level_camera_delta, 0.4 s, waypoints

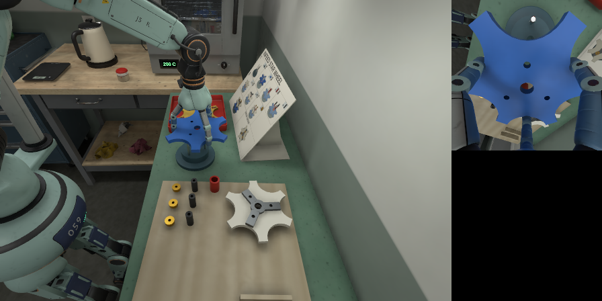R -77 454 567, 0 100 -2, 100 0 5, 127, tips 0 -71 148, 61 37 148, -62 36 148. Base. Camera 631, 2 70 72, 100 -3 0

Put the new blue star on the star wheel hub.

R480509547501500500486t500545498i442467491m559463490 B500500500
